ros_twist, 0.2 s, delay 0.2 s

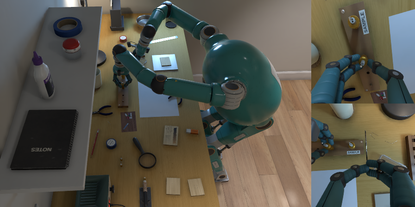R 537 -202 94, 37 0 -93, -2 -100 -1, 0, tips 0 4 134, 12 15 135, -12 14 135. L 607 -81 48, 0 0 -100, -95 30 0, 11, tips 0 17 145, 12 -15 147, -12 -7 146. Base. Camera 541 1232 1294, -6 -68 -73, -100 8 1

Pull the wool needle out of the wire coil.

right_twist: {linear: {x: 0.000, y: 0.000, z: 0.000}, angular: {x: 0.00, y: 0.00, z: 0.00}}
right_gripper: {position: 0.000}
right_thumb: {thumb_x: 0.000, thumb_y: 0.000, thumb_z: 0.000}
right_index: {index_x: 0.000, index_y: 0.000, index_z: 0.000}
right_middle: {middle_x: 0.000, middle_y: 0.000, middle_z: 0.000}
left_twist: {linear: {x: 0.001, y: -0.001, z: 0.002}, angular: {x: 0.00, y: 0.00, z: -0.12}}
left_gripper: {position: 0.000}
left_thumb: {thumb_x: 0.000, thumb_y: 0.000, thumb_z: 0.000}
left_index: {index_x: 0.000, index_y: 0.000, index_z: 0.000}
left_middle: {middle_x: 0.000, middle_y: 0.000, middle_z: 0.000}
cmd_vel: {linear: {x: 0.000, y: 0.000}, angular: {z: 0.00}}
